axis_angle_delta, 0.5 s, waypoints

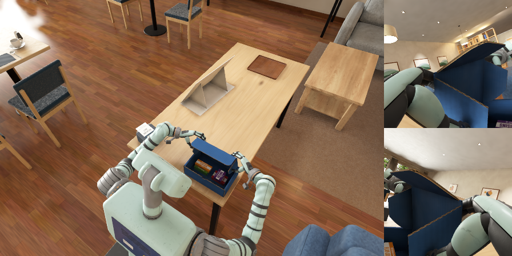R 531 -102 180, 1 76 -65, 65 49 59, 60, tips 13 4 104, 18 76 105, 4 76 105. L 532 102 180, 0 -76 -64, -64 50 -59, 59, tips 13 -4 104, 18 -76 106, 3 -75 105. Base. Camera -112 -298 1195, 54 37 -76, 56 -83 -1

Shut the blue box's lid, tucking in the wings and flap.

right position: -2.5 -0.1 -4.6; rotation: 0.02 0.67 0.75 0.3; gripper: 6.0; thumb: 0.1 0.0 0.0; index: 0.0 -0.1 0.0; middle: 0.0 0.0 0.0
left position: -2.5 0.2 -4.5; rotation: -0.49 0.16 0.85 0.3; gripper: 6.0; thumb: 0.1 -0.1 0.0; index: 0.0 0.1 0.0; middle: 0.0 0.0 0.0
base: 0.0 0.0 0.0
